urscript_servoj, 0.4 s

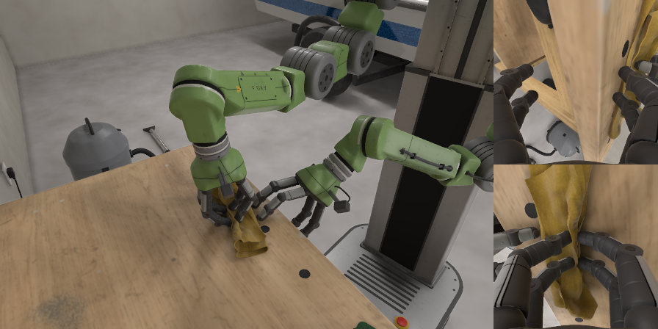R joints -4 37 40 31 122 151 151, 625 -139 898, -12 7 -99, 88 -45 -14, 3, tips 18 -10 145, 18 9 144, -18 9 144, -18 -9 144. L joints -36 -4 16 104 150 79 -14, 536 -93 846, 68 -35 -65, 57 -29 76, 101, tips 19 58 147, 18 -58 147, -18 -58 147, -18 58 147. Torso joints 645. Camera 943 247 1364, -56 -59 -58, -71 70 -3
servoj([-0.0744, 0.6415, 0.6928, 0.5378, 2.1341, 2.6287, 2.6298]) # right
rq_move(249) # right
set_thumb([0.018, -0.010, 0.145]) # right
set_index([0.018, 0.009, 0.144]) # right
set_middle([-0.018, 0.009, 0.144]) # right
set_ring([-0.018, -0.009, 0.144]) # right
servoj([-0.6224, -0.0654, 0.2737, 1.8215, 2.6243, 1.3788, -0.2450]) # left
rq_move(52) # left
set_thumb([0.019, 0.058, 0.147]) # left
set_index([0.018, -0.058, 0.147]) # left
set_middle([-0.018, -0.058, 0.147]) # left
set_ring([-0.018, 0.058, 0.147]) # left
set_torso([0.645])

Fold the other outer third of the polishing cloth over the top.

servoj([-0.0787, 0.6157, 0.7045, 0.5668, 2.1311, 2.6185, 2.6387]) # right
rq_move(239) # right
set_thumb([0.018, -0.011, 0.146]) # right
set_index([0.018, 0.012, 0.145]) # right
set_middle([-0.018, 0.011, 0.146]) # right
set_ring([-0.018, -0.012, 0.146]) # right
servoj([-0.6221, -0.0638, 0.2738, 1.8194, 2.6237, 1.3815, -0.2461]) # left
rq_move(54) # left
set_thumb([0.019, 0.057, 0.146]) # left
set_index([0.018, -0.059, 0.147]) # left
set_ring([-0.018, 0.056, 0.146]) # left
